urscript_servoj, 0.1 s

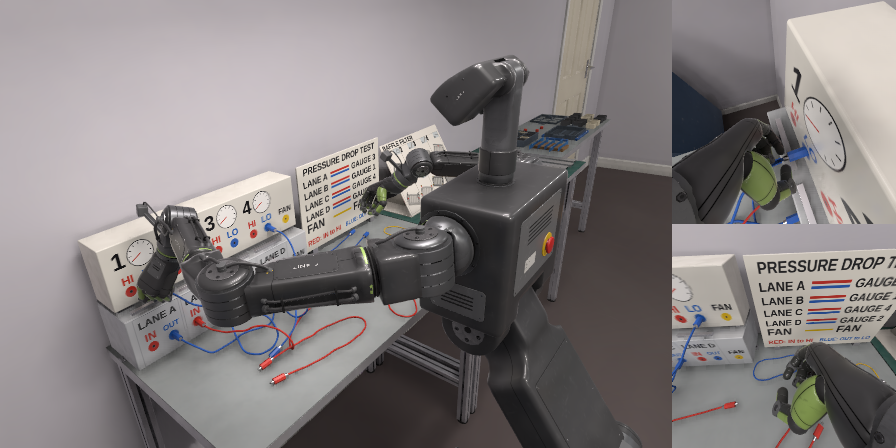R joints 59 66 -57 124 57 -62 91, 486 -192 187, 12 57 -81, 94 -33 -10, 4, tips 18 33 106, 18 61 108, 6 43 74, -10 40 67, -21 39 60. L joints 84 50 -79 71 63 -79 127, 646 390 172, 47 -37 -80, 0 -91 42, 7, tips 17 -31 107, 18 -63 108, 6 -43 70, -10 -41 63, -21 -39 57. Torso joints 426. Base. Camera -298 785 738, 62 -66 -42, -75 -66 -6
servoj([1.0338, 1.1470, -1.0027, 2.1579, 0.9886, -1.0831, 1.5913]) # right
rq_move(244) # right
set_thumb([0.018, 0.033, 0.106]) # right
set_index([0.018, 0.061, 0.108]) # right
set_middle([0.006, 0.043, 0.074]) # right
set_ring([-0.010, 0.040, 0.067]) # right
set_little([-0.021, 0.039, 0.060]) # right
servoj([1.4671, 0.8700, -1.3810, 1.2383, 1.0918, -1.3776, 2.2097]) # left
rq_move(237) # left
set_thumb([0.017, -0.031, 0.107]) # left
set_index([0.018, -0.063, 0.108]) # left
set_middle([0.006, -0.043, 0.070]) # left
set_ring([-0.010, -0.041, 0.063]) # left
set_little([-0.021, -0.039, 0.057]) # left
set_torso([0.426])
set_base([0.000, 0.000, 0.0000])

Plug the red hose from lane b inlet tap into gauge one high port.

servoj([1.0340, 1.1457, -1.0031, 2.1560, 0.9888, -1.0831, 1.5905]) # right
set_thumb([0.018, 0.033, 0.107]) # right
set_ring([-0.010, 0.041, 0.066]) # right
servoj([1.4668, 0.8691, -1.3812, 1.2364, 1.0913, -1.3761, 2.2090]) # left
rq_move(228) # left
set_thumb([0.017, -0.029, 0.107]) # left
set_index([0.017, -0.065, 0.108]) # left
set_middle([0.006, -0.043, 0.072]) # left
set_ring([-0.010, -0.041, 0.065]) # left
set_little([-0.021, -0.040, 0.058]) # left
set_base([0.000, 0.000, -0.0003])
